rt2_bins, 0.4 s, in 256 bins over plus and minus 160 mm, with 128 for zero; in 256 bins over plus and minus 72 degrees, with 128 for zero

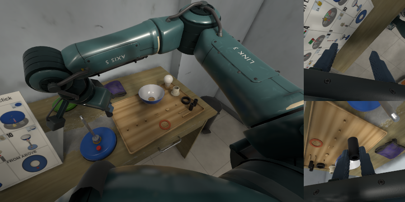R 405 16 208, 33 -24 -91, 60 80 0, 20. L 381 361 301, 1 0 -100, -85 -52 -1, 64. Base. Head -22 45. Camera 105 -30 502, 66 -26 -71, -37 -93 0

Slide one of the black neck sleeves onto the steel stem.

0 113 187 181 127 127 148 254 128 128 128 128 128 128 107 128 128 128 128 128
